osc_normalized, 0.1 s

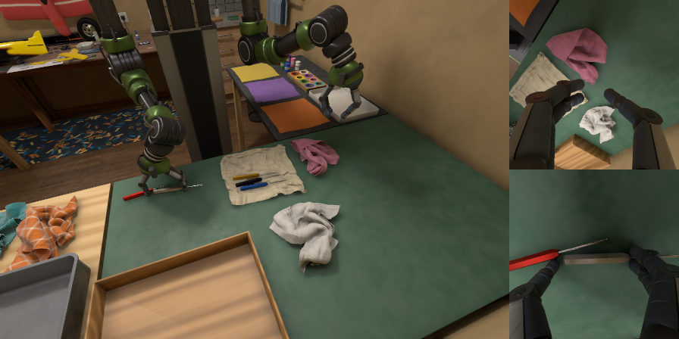R 395 -204 17, 0 0 -100, 10 99 0, 102, tips 0 -61 146, 12 59 147, -12 59 146. L 466 364 222, 0 0 -100, 77 64 0, 28, tips 0 23 145, 12 -22 146, -12 -22 147. Base. Camera 985 -63 600, -69 21 -70, 32 95 -4

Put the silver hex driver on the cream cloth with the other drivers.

[-0.006, 0.000, -0.004, -0.001, -0.002, -0.030, -0.63, 0.000, 0.000, 0.000, 0.000, 0.000, 0.000, 0.000, 0.000, 0.000, 0.000, 0.000, 0.000, 0.000, 0.000, 0.000, 0.55, 0.000, 0.000, 0.000, 0.000, 0.000, 0.000, 0.000, 0.000, 0.000, 0.000, 0.000, 0.000]
